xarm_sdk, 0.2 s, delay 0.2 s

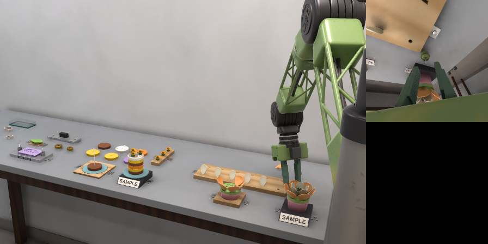R 777 -148 54, -34 -5 -94, 14 -99 0, 34. Base. Camera -390 433 695, 93 -16 -32, -17 -99 2
arm.set_servo_cartesian([776.8, -147.9, 54.1, -179.9, 20.0, 8.0])
arm.set_gripper_position(278)
base.move(0.0, 0.0, 0.0)

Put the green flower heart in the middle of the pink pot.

arm.set_servo_cartesian([776.5, -147.8, 41.1, -180.0, 19.9, 8.0])
base.move(0.0, 0.2, 0.0)
